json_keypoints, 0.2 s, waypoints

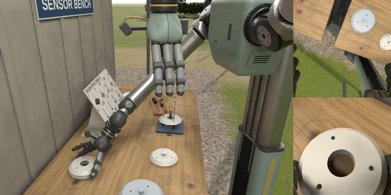R 701 29 22, 64 34 -69, 48 -88 1, 126, tips 0 -75 145, 23 102 129, 0 73 147, -23 101 130. L 448 353 496, 0 -1 -100, 0 -100 1, 126, tips 0 76 145, 23 -74 147, 0 -74 147, -23 -74 147. Base. Camera 563 869 660, -14 -92 -38, -99 15 0
{"right": {"points": [624.7, -12.3, 105.3, 666.1, 92.7, 21.6, 736.1, -35.5, 22.9], "thumb": [0.0, -75.1, 145.2], "index": [23.0, 102.4, 129.0], "middle": [0.0, 73.3, 146.6], "ring": [-23.0, 101.2, 130.5]}, "left": {"points": [448.3, 354.1, 615.6, 448.1, 280.4, 496.0, 448.3, 426.5, 495.3], "thumb": [0.0, 75.7, 144.9], "index": [23.0, -74.0, 146.6], "middle": [0.0, -74.0, 146.6], "ring": [-23.0, -74.0, 146.6]}, "base": [0.0, 0.0, 0.000]}

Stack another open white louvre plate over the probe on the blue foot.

{"right": {"points": [626.3, -11.7, 105.3, 668.3, 91.6, 21.9, 736.0, -32.4, 22.0], "thumb": [0.0, -70.5, 145.1], "index": [23.0, 102.1, 129.4], "middle": [0.0, 68.8, 146.6], "ring": [-23.0, 103.0, 128.7]}, "left": {"points": [448.6, 354.0, 615.6, 448.3, 280.4, 495.9, 448.5, 426.5, 495.2]}}
